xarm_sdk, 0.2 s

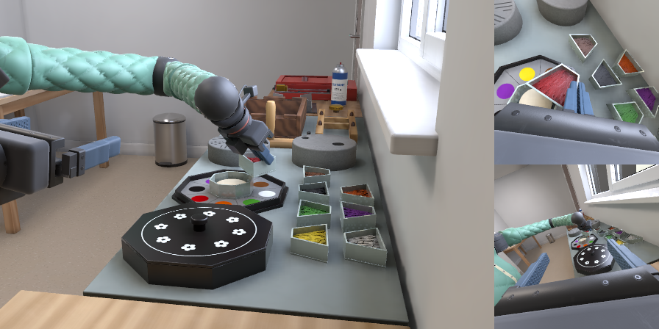R 613 -245 292, 14 99 -7, 98 -15 -12, 110. L 765 329 102, 41 54 -73, 80 -60 0, 2. Camera 914 -762 437, -17 94 -30, 98 17 0
right.set_servo_cartesian([613.0, -245.5, 291.8, -120.0, -82.2, 21.8])
right.set_gripper_position(850)
left.set_servo_cartesian([764.8, 329.5, 101.6, 179.9, -42.8, 53.3])
left.set_gripper_position(18)

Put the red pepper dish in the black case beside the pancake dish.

right.set_servo_cartesian([612.9, -245.6, 292.0, -120.6, -82.3, 22.4])
left.set_servo_cartesian([712.1, 305.6, 97.9, 180.0, -42.5, 58.9])
left.set_gripper_position(0)
